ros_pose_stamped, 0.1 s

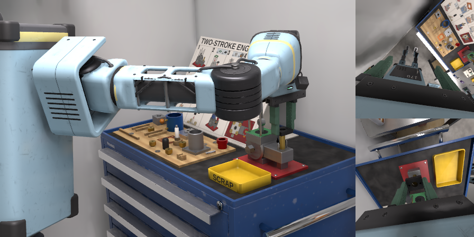R 320 -611 116, 0 1 -100, -83 56 0, 40. L 361 -11 478, 0 0 -100, 0 -100 0, 110. Base. Camera -997 -889 558, 88 37 -29, 37 -93 -6
right_pose: {position: {x: 0.3196, y: -0.6107, z: 0.1155}, orientation: {x: -0.468, y: 0.884, z: 0.002, w: 0.004}}
right_gripper: {position: 0.0397}
left_pose: {position: {x: 0.3608, y: -0.0105, z: 0.4779}, orientation: {x: -1.000, y: 0.000, z: -0.002, w: 0.001}}
left_gripper: {position: 0.1100}
base: {forward: 0.0000, left: 0.0000, turn_left: 0.000}

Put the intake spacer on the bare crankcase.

right_pose: {position: {x: 0.3196, y: -0.6097, z: 0.1115}, orientation: {x: -0.468, y: 0.884, z: 0.002, w: 0.004}}
right_gripper: {position: 0.0270}
base: {forward: 0.0001, left: 0.0001, turn_left: 0.000}
